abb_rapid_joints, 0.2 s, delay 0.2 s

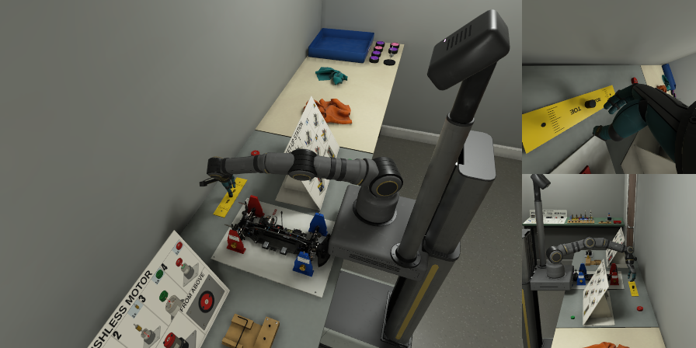R joints -23 71 -28 42 -5 73 77, 615 38 73, -22 3 -97, 39 -91 -12, 34, tips 13 16 105, 18 63 105, 3 63 105. Torso joints 583. Base. Camera 68 870 1066, 32 -66 -68, -92 -39 -6
MoveAbsJ [-23.3,71.2,-28.4,41.8,-5.2,73.4,76.7], vmax, fine, tool0;
g_MoveTo 34.5;
Set_thumb [12.6,15.8,104.6];
Set_index [17.9,62.7,105.1];
Set_middle [3.5,63.0,105.2];
Set_torso [582.8];
Set_base [0.0,0.0,0.0];

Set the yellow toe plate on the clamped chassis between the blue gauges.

MoveAbsJ [-27.0,68.9,-28.8,50.2,-13.8,56.2,58.5], vmax, fine, tool0;
g_MoveTo 34.7;
Set_thumb [12.8,15.8,104.7];
Set_index [17.8,62.9,105.1];
Set_base [-0.1,0.2,0.0];
